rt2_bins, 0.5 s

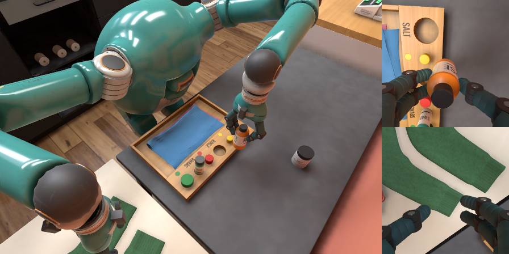R 422 -484 141, 0 -1 -100, -78 62 -1, 38, tips 0 -28 145, 12 27 146, -12 27 146. L 458 -65 121, 0 0 -100, 100 -2 0, 30, tips 0 23 145, 12 -25 146, -12 -24 146. Base. Camera 613 -461 654, -41 46 -79, 74 68 1

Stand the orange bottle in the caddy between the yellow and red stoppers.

0 128 128 128 128 128 128 177 128 128 128 128 128 128 128 128 128 99 100 113 128 128 128 224 128 128 128 128 128 128 128 128 128 128 128 128
